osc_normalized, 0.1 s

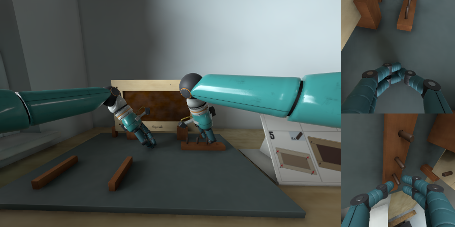R 635 -125 63, 45 -37 -82, 89 24 38, 15, tips 0 -17 145, 12 16 147, -12 16 147. L 624 103 34, 12 -57 -81, -98 -19 -2, 0, tips 0 8 144, 12 -2 146, -12 0 142. Base. Head 3 10. Camera 200 4 237, 98 5 -18, 5 -100 0

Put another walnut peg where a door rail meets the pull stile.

[0.000, 0.000, 0.000, 0.000, 0.000, 0.000, 0.89, 0.000, 0.000, 0.000, 0.000, 0.000, 0.000, 0.000, 0.000, 0.000, 0.000, 0.000, 0.000, 0.000, 0.000, 0.000, 1.00, 0.000, 0.000, 0.000, 0.000, 0.000, 0.000, 0.000, 0.000, 0.000, 0.000, 0.000, 0.000, 0.000, 0.000]
